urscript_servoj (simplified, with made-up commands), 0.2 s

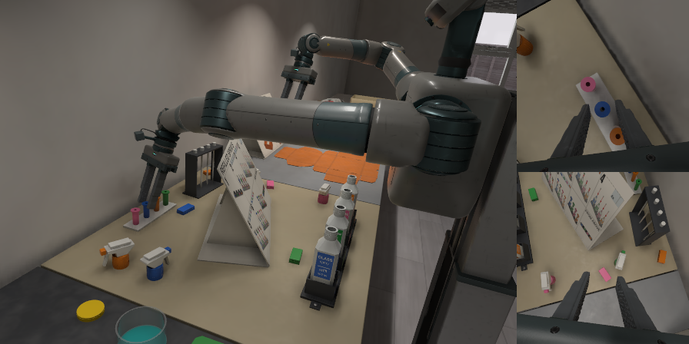R joints 136 69 -126 113 -63 74 150, 527 -360 314, 13 32 -94, 93 -38 0, 47. L joints 89 2 -114 44 -93 79 -67, 805 117 60, 13 31 -94, 92 -38 0, 44. Torso joints 748. Base. Camera 171 917 563, 31 -88 -36, -93 -36 9
right: servoj([2.3818, 1.2026, -2.1971, 1.9714, -1.0995, 1.2880, 2.6212])
right: rq_move(162)
left: servoj([1.5465, 0.0311, -1.9932, 0.7737, -1.6163, 1.3758, -1.1757])
left: rq_move(167)
set_torso([0.748])
set_base([0.000, 0.000, 0.0000])

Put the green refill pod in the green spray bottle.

left: servoj([1.5465, 0.0309, -1.9933, 0.7741, -1.6161, 1.3773, -1.1756])
left: rq_move(213)
set_base([0.000, 0.000, 0.0002])
